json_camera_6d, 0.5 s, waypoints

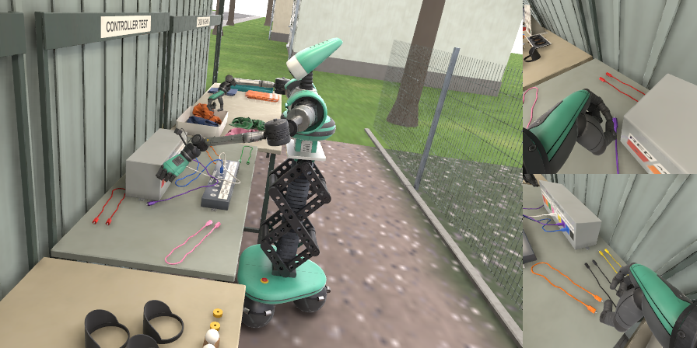R -278 -374 2532, 2 99 12, -87 7 -49, 12, tips 17 28 106, 18 66 108, 6 44 74, -10 40 66, -21 39 60. L -419 17 1749, -55 63 54, 46 -32 83, 0, tips 17 -40 106, 19 -51 108, 7 -44 69, -9 -41 61, -21 -40 55. Base. Camera 1646, 13 -92 -36
{"right": {"position": [-0.278, -0.374, 2.532], "rotation": [0.498, 0.097, -0.862, -0.867, 0.074, -0.493], "gripper": 0.012, "thumb": [0.017, 0.028, 0.106], "index": [0.018, 0.066, 0.108], "middle": [0.006, 0.044, 0.074], "ring": [-0.010, 0.040, 0.066], "little": [-0.021, 0.039, 0.060]}, "left": {"position": [-0.419, 0.017, 1.749], "rotation": [-0.698, -0.707, 0.111, 0.455, -0.319, 0.831], "gripper": 0.000, "thumb": [0.017, -0.040, 0.106], "index": [0.019, -0.051, 0.108], "middle": [0.007, -0.044, 0.069], "ring": [-0.009, -0.041, 0.061], "little": [-0.021, -0.040, 0.055]}, "base": [0.000, 0.000, 0.000]}

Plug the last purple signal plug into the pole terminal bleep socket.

{"right": {"position": [-0.279, -0.374, 2.532], "rotation": [0.498, 0.097, -0.862, -0.867, 0.074, -0.492], "gripper": 0.012, "thumb": [0.016, 0.028, 0.106], "index": [0.018, 0.066, 0.108], "middle": [0.006, 0.044, 0.074], "ring": [-0.010, 0.040, 0.066], "little": [-0.022, 0.039, 0.059]}, "left": {"position": [-0.480, 0.101, 1.758], "rotation": [-0.609, -0.778, 0.153, 0.522, -0.249, 0.816], "gripper": 0.000, "thumb": [0.017, -0.041, 0.105], "index": [0.020, -0.050, 0.107], "middle": [0.007, -0.044, 0.068], "ring": [-0.010, -0.041, 0.061], "little": [-0.021, -0.040, 0.055]}, "base": [0.000, 0.000, 0.000]}
